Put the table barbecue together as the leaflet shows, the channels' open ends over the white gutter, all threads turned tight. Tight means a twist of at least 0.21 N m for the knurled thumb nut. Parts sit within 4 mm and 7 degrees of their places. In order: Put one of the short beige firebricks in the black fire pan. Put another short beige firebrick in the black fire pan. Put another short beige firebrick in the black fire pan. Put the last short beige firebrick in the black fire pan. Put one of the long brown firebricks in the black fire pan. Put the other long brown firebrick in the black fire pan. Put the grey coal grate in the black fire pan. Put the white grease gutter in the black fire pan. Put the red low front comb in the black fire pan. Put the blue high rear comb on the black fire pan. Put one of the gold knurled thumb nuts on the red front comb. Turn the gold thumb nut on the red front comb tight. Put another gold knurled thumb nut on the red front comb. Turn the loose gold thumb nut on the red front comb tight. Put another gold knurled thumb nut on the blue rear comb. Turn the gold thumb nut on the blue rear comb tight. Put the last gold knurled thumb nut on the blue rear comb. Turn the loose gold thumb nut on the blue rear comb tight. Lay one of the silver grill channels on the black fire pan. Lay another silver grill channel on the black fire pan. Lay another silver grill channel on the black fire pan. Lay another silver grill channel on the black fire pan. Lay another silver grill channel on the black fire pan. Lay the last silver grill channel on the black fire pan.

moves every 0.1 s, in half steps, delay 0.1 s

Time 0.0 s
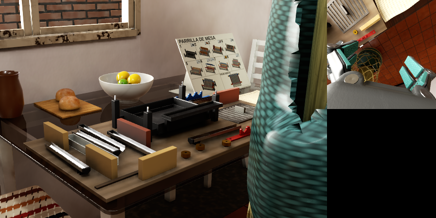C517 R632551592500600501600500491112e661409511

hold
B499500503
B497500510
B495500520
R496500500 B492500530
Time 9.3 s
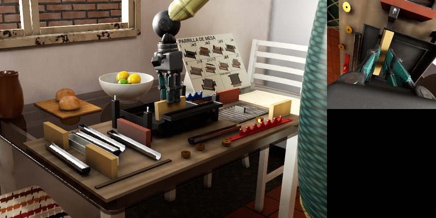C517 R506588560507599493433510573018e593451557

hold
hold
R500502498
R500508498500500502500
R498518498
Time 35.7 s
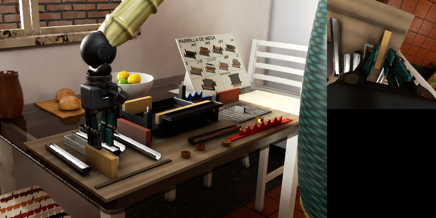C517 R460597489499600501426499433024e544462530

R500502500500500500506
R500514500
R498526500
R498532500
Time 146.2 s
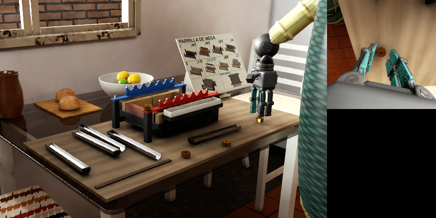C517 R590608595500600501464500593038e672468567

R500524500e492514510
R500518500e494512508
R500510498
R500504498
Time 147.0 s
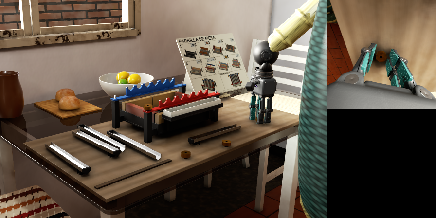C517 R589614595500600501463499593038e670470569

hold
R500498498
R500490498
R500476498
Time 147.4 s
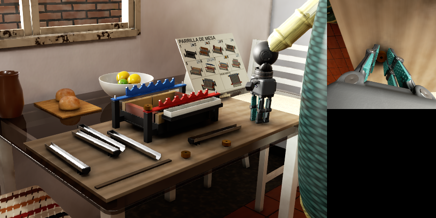C517 R589614595500600501463499593023e669470570

R490464500500484500500
R472458501500456498500e504496496
R456452502500434498500e498504502
R448448501500420500500e498502502
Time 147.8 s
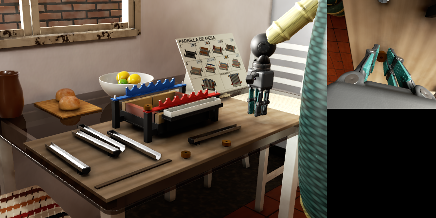C517 R585606595501600502443499582023e671468568

R444444501500414500500e496502504
R444442501500412500500e492504504
R444444501500412500500e490502504
R446444501500412500500e488502505
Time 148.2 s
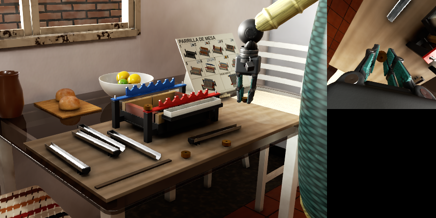C517 R572593596500600502403500524023e669469569

R446448503500412500500e482500507
R446454501500412502500e478502507
R444466501500412500500e471506511
R444482501500414500500
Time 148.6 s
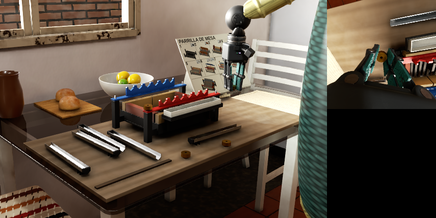C517 R560583597500600501409500459023e664469571

R448496501500418500500
R456500502500428502500
R466502500500444502500
R476504501500462502500e484514509
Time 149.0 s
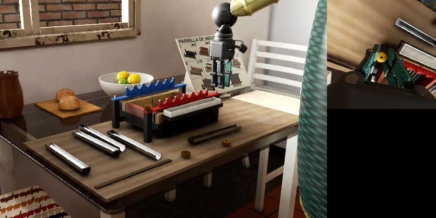C517 R551583597500600501439500421023e657470573

R484506499500478500500e492512508
R494502500500490500500
hold
hold
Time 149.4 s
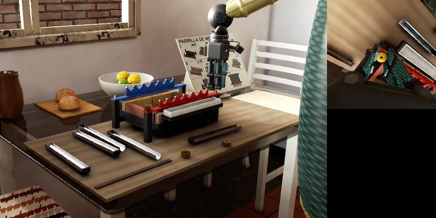C517 R548584597499600500452500412023e654472574

R500498498
hold
hold
R500500498
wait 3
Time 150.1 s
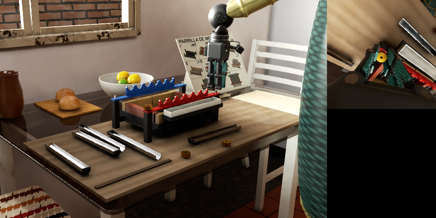C517 R548584597499600500452500412023e654472574

R498500498
hold
R500502498
R500504498
R500510498
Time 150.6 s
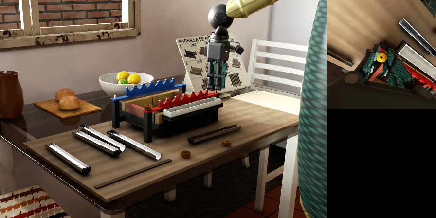C517 R548585597499600500452500412023e654472574

R500516498
R500514498
R500508498
R498504498
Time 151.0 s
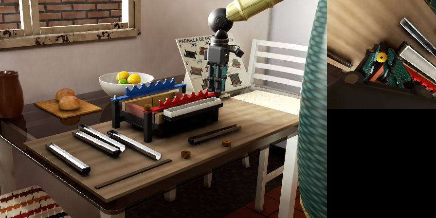C517 R548588597499600501452500412023e653473575

hold
hold
R500504498500530500500
R500504498500562500500
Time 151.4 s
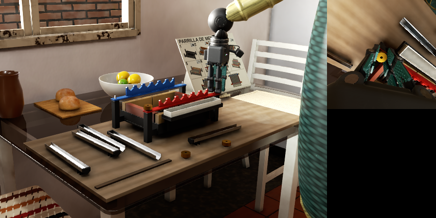C517 R548588597499600501444500417023e652472575

R498502498498584500500e484480493
R498502500498598500500
R498502500498604500500e479470489
R498502500500606500500e477470489
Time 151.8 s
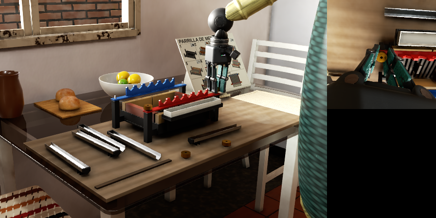C517 R548588597499600501408500462023e650468573

R498500500500610500500
R498500500498612500500
R498500500498612500500e465460482
R498500500500612500500
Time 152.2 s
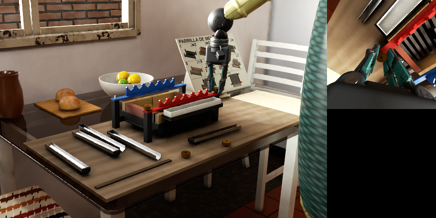C517 R548588597499600500414499551023e642458569

R498500500500612500500e455458476
R498500500498610500500
R498500500498610500500
R498500500498612498500e438454467
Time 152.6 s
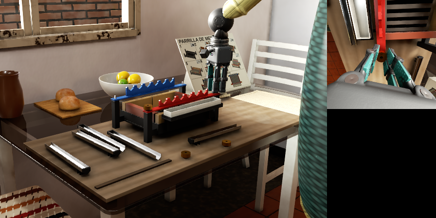C517 R548587597499600500470499595023e635451565

R498500500498610498500
R498500500498610498500
R498500500498610498500e430462463
R498500500500612498500
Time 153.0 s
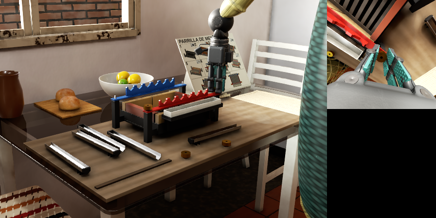C517 R548587597499600500550500587023e621442557

R500500500500612498500
R500500500498610498500e432476461
R500500500498610498500
R500500500498610500500
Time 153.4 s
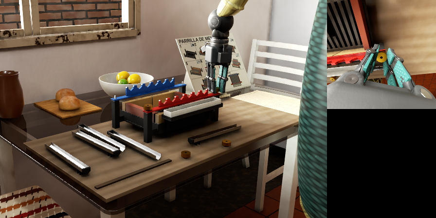C517 R548587597499600500599501510023e602434546

R500498500500610500500
R500498500500610498500e430490461
R500500500498610498500
R500500500498610498500
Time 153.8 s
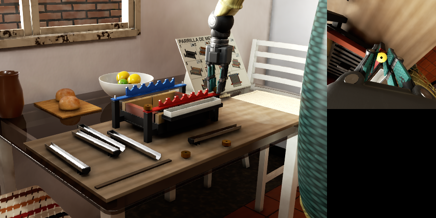C517 R548587597499600501581501441023e591432540

R500498500498610498500
R500498498498610498500
R500498498498610498500
R500498498498610498500e426516454
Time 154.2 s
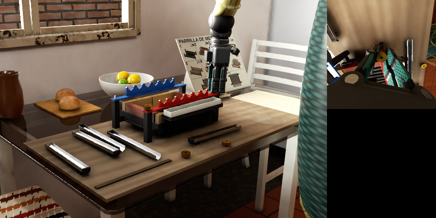C517 R548587597498600501501501400023e572433529

R500498500498610498500
R500498500498608498500
R500498500498590498500e440522465
R498498500498564498500
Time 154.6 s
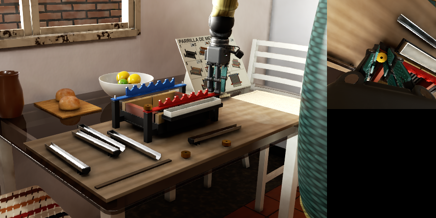C517 R548587597499600501436500423023e560436521

R500498500498534500500
R500498500500512500500
hold
hold
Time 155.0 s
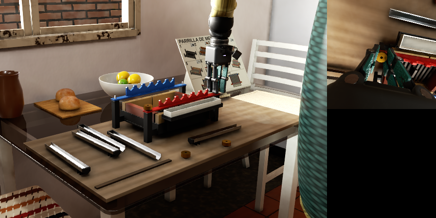C517 R548587597499600501420500440023e554439518

R500498500500498500511
hold
hold
hold
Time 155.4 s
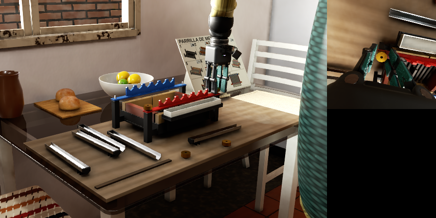C517 R548587597499600501420500440034e555438518

R500500498500488500500
R500500498500462500500
R500500500500434500500
R500498500500410500500
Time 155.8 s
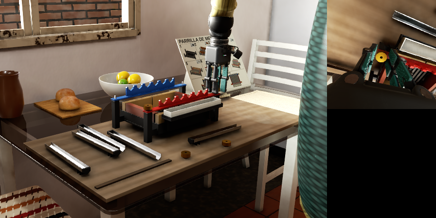C517 R548587597499600500439500421034e559436521

R500498500502394500500
R500498498502390500500e574480546
R500498498500390500500
R500500500500390502500
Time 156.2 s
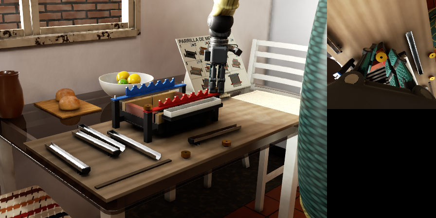C517 R548587597500600501506501400034e570433528

R500500500500390502500
R500500500500390500500
R498498500502390500500
R498498500502390500500e574504542
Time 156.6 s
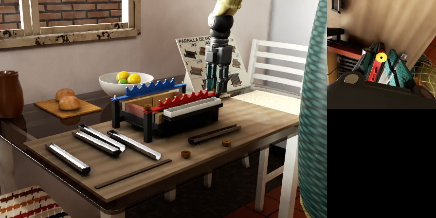C517 R548587597500600500578500437034e585432537

R500498500500390500500
R502500500500390500500
R500500500500390502500
R498498498500390502500
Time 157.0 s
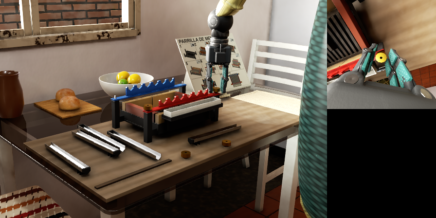C517 R548587597500600500599500516034e600434546

R500498498502390500500
R500500498502390500500e570532541
R498500498500390500500
R498500500500392500500
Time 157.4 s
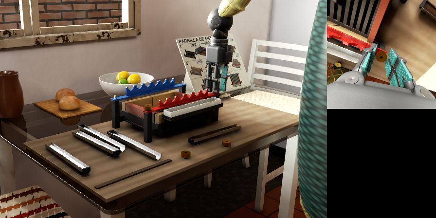C517 R548587597500600500546500589034e620441557

R500500498502392502500e566542537
R498500498502390502500
R500500498500390500500
R500500500500390500500e555550531
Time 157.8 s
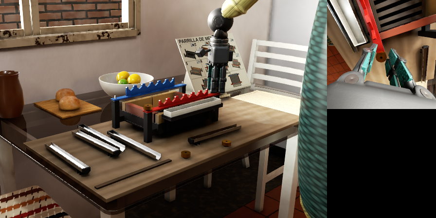C517 R548587597499600501475499597034e631448563

R498500500502390500500
R500498498502390500500e547548526
R500498496500390500500
R500500498500390500500
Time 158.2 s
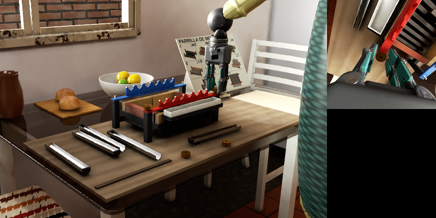C517 R548587597500600501412499547034e641458569

R500500500502390502500e533540516
R498500498502392502500
R500500498500394500500e527540515
R500498498500394500500
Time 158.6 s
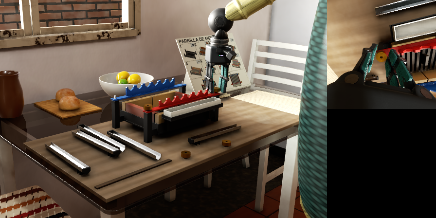C517 R548588597499600501405499467034e649466572

R500500500502400500500
R500500498502420500500
R498500498500446500500e510518506
R498500498500474500500
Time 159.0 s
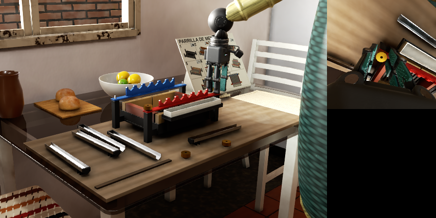C517 R548588597499600501445500416034e652472575

R500500500500492500500
hold
hold
R500498498500502500481
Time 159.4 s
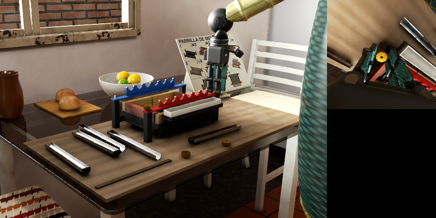C517 R548588597499600500452500412034e653474575

hold
R500500498500500500500
hold
R498500498500506500500
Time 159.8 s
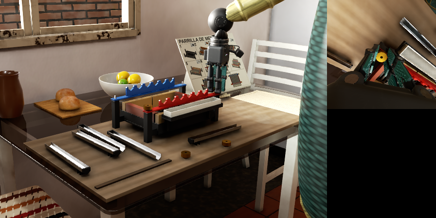C517 R548588597499600500452500412026e653474575

R498500498500532500500
R498500498500560500500
R498500498500584500500e486480493
R498500498498598500500
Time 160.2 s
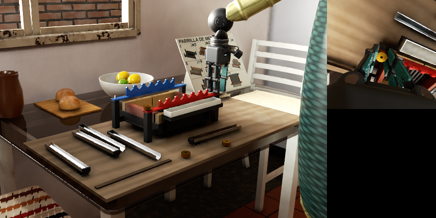C517 R548588597499600501427500432026e652471574

R498500498498604500500
R498500498500606500500e477468487
R498500498500608500500
R498498500498610500500
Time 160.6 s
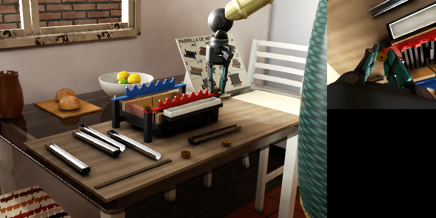C517 R548588597499600501400499503025e648465572

R498500500498612500500e465460482
R498500498500610500500
R498500498500610500500e455456478
R496500498498612500500
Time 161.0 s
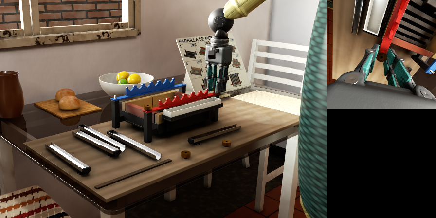C517 R548588597499600500435499576025e640456568

R498500500498612498500e445456471
R498500500498610498500
R498500500498610498500e438456467
R498500500500610498500
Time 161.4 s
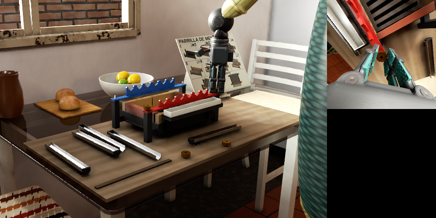C517 R548588597499600500513500599025e629447562

R498500500498610498500e432462463
R498500500498612500500
R498498500500612500500e430470461
R498498500500610498500
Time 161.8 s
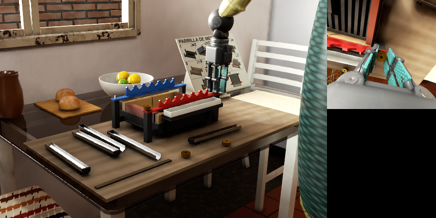C517 R548588597499600500582501557025e615438554

R498498500498610498500
R500500500498610498500
R500500500500610498500
R500500500500610498500e426490456
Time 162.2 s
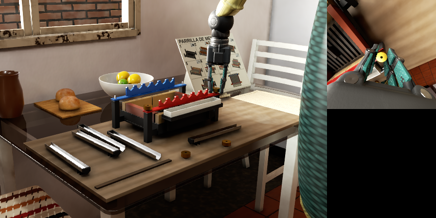C517 R548587597499600500597501478025e599433545

R500500500498610498500
R500500500498610498500
R500500498498610498500e426500456
R500498498500610496500
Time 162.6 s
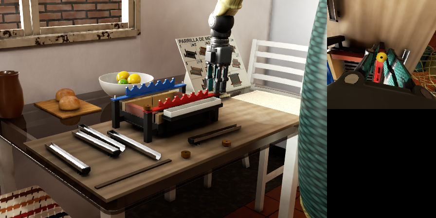C517 R548587597498600500549501413025e585432536

R500498498498610496500e424508454
R500498498498610498500
R500498498498610498500
R500498498498608498500
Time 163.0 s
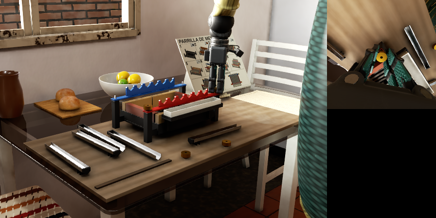C517 R548587597499600500458500409024e565434525

R500498498500586498500
R500498498500560498500
R500498498500532498500
R500498498500510498500
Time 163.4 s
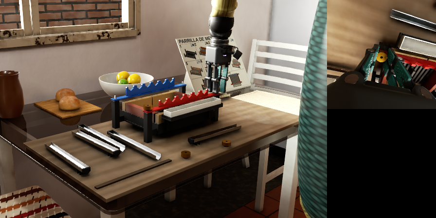C517 R548588597499600500422499438024e557437520

hold
hold
R500498498500500500510
hold
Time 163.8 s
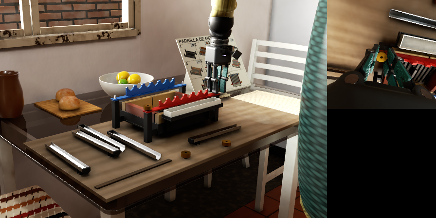C517 R548588597499600500420499440030e555438519

hold
hold
R500500500500486498500e512496509
R500500500500458500500
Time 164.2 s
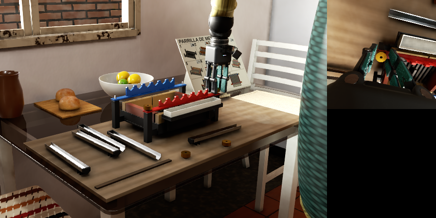C517 R548587597500600500422500437034e556438519

R500500500500430500500
R502500500502408500500
R500500498502394500500
R500498498500390502500
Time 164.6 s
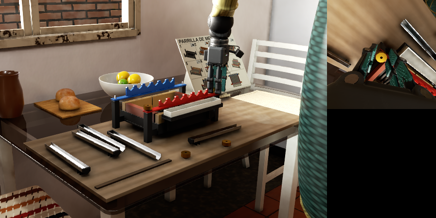C517 R548588597500600501466501406034e564435524

R500498500500390502500
R500498502502390500500e574492544
R500500500502390500500
R500500500500390500500
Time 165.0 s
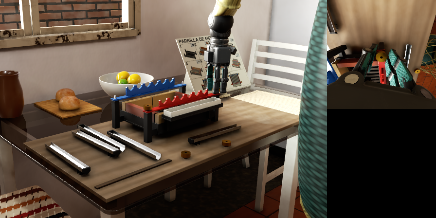C517 R548587597500600501547501412034e580432533

R500498500500390500500
R498498500500390500500
R498500498500390502500
R500500498500390502500e576516546
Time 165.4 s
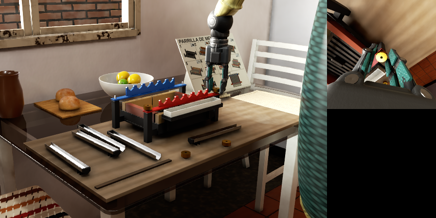C517 R548587597500600500597500476034e594432542

R500500500502390500500
R500498500502390500500e574524542
R498500498502390500500
R500500498500390502500
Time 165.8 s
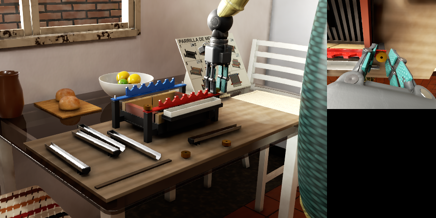C517 R548588597500600501577500564034e614438553

R500500498500390500500
R500500500502390500500e570542539
R498500498502390500500
R500500498500392500500
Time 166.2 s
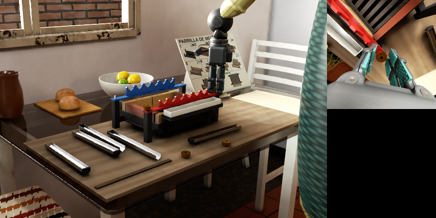C517 R548588597499600501504499600034e629447562

R500500498500390500500e558548533
R500500500500390500500
R500498500502390500500
R500498498502390502500e545546524
